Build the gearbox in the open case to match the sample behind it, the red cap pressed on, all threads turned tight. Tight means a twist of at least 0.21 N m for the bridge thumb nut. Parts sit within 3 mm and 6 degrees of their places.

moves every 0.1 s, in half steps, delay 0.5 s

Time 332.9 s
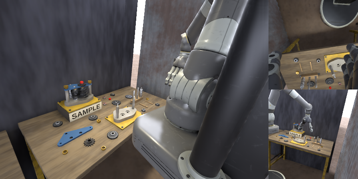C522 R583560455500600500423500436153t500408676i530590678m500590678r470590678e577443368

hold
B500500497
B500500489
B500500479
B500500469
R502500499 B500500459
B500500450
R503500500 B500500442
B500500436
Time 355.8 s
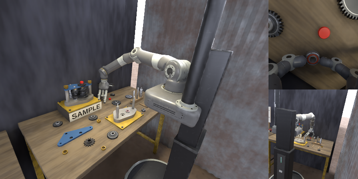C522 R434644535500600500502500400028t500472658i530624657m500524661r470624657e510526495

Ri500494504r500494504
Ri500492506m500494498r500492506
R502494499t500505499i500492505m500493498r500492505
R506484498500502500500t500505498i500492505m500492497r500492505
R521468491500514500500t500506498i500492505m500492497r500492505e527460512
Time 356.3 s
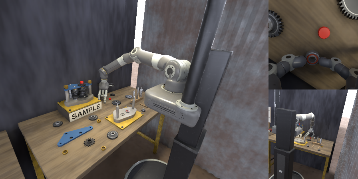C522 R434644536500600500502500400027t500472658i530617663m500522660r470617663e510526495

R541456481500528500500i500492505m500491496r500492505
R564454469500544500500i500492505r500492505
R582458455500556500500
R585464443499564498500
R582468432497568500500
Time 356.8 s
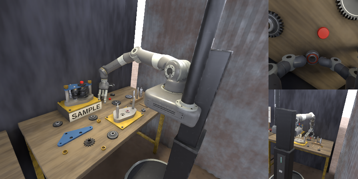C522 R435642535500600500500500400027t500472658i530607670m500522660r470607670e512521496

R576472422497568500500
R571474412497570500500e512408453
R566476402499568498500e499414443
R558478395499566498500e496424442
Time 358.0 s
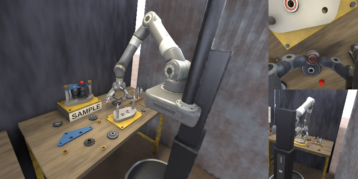C522 R479623484499600501402499481027t500472658i530598675m500522660r470599675e524466472

R511528469499510498500
R506520488499504498500
R502506499
hold
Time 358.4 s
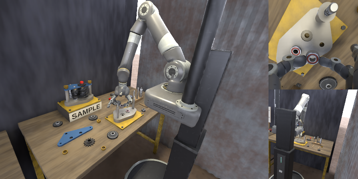C522 R487624460500600501401499515027t500473658i530598675m500522660r470599675e513460455

hold
R502516499
R502530499
R502526499
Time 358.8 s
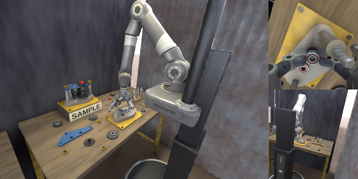C522 R489629454501600500403500523027t500473658i530598675m500522660r470598675e507463451

R502514499
R503510500
R500510500
hold
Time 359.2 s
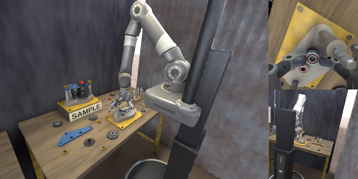C522 R490631454501600500403501523027t500473658i530598675m500522660r470598675e504466450

hold
Rt500504498m500493498
R502502499t500501499m500498499
Rt500499500m500501500
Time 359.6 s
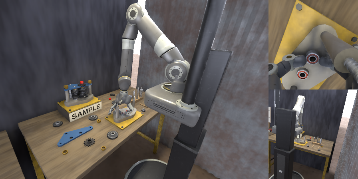C522 R490635454501600500403500523027t500473658i530598675m500523660r470598675e501468450

Rt500497500m500502500
R500500500t500496500m500504500
Rt500495500m500505500
Rt500494500i500513492m500508500r500513492
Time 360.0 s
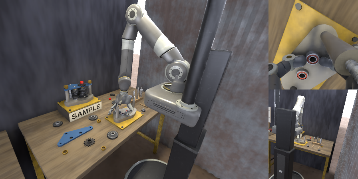C522 R489635454501600500403500523027t500473658i530598675m500523660r470598675e501468450

R500498500i500519488r500519488
R500492500i500519487r500519487
R501480504501502502500i500513490r500513490
R503460513498504501500i500509492r500509492
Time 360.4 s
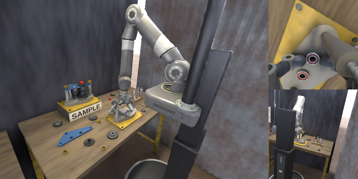C522 R490635454501600500403501523032t500470658i530598675m500525660r470598675e500468450

R508440527498508501500
R513426550500516500500i500504496r500504496e595446525
R515418566500522500500t500503500i500503498m500495500r500503498e600446512
R520418578498522501500e595450503
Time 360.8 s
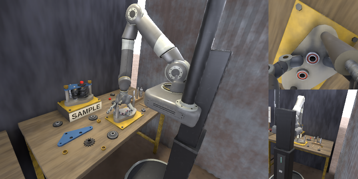C522 R490634454500600500403500523043t500466658i530616664m500532660r470616664e502466449

R524422587498520501500t500507500m500495500e590460502
R527434598500516503500t500503500m500499500
R533448603501512502500i500498502m500497499r500498502
R538462609501508502500t500502500i500499500m500498500r500499500
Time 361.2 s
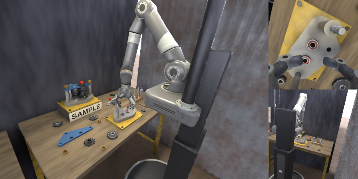C522 R492620463500600501405499532044t500465658i530623658m500532660r470623658e522454454

R541472612t500500499i500499501m500497499r500499501
R546484613501502502500t500503499i500497502m500495499r500497502
R548490612501502502500t500501500i500502498m500499500r500502498
R547496610501502502500t500502499i500501499m500497499r500501499
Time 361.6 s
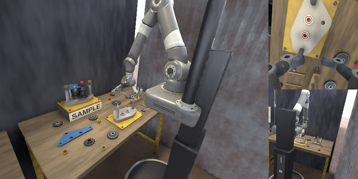C522 R497604482497600501411497545035t500470658i530625657m500527660r470625657e540448455

R547500610501500502500t500501501i500503497m500502501r500503497
R545508604501500502500
R538516589
R524526557i500501499r500501499
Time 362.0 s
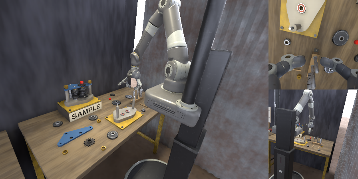C522 R507598507496600501412496547030t500471657i530621660m500524659r470621660e549450463

R512528529m500501500
R503518510
hold
hold
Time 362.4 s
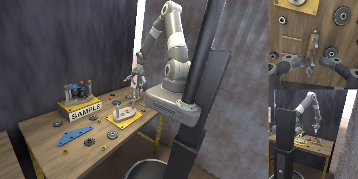C522 R517599531495600501412495547029t500472658i530624657m500524660r470624657e555457475

hold
R500512500
R498524501502500499500
R498536501
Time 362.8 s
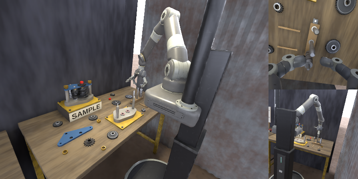C522 R520604537495600502412495548030t500472658i530624657m500525660r470624657e555461479

R497544500
R500550500
R500554500
R500546500
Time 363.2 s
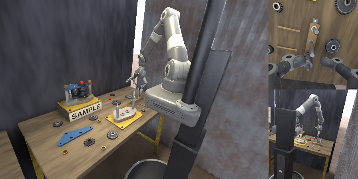C522 R520606537495600502412495548030t500472658i530624657m500525660r470624657e554462480

R499534498
R500522500t500503499i500499501m500497499r500499501
R502514499t500502499i500501500m500498500r500501500
R500506500t500503499i500499502m500496499r500499502
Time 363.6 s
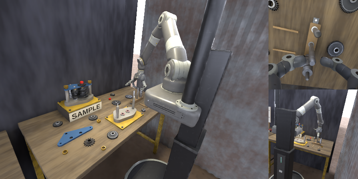C522 R520616537496600502412495548030t500472658i530624657m500525660r470624657e552468486

Rt500505498i500494505m500493497r500494505
Rt500501500i500499501m500498500r500499501
Rt500502500i500501499m500498501r500501499
Rt500503501m500498502
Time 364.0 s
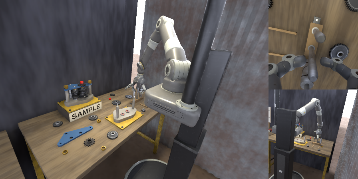C522 R519623537495600502412495548028t500473658i530624657m500524660r470624657e550472489

Rm500496501
Rt500504500i500503497m500496500r500503497
Rt500499500i500503497m500495500
Rm500495500
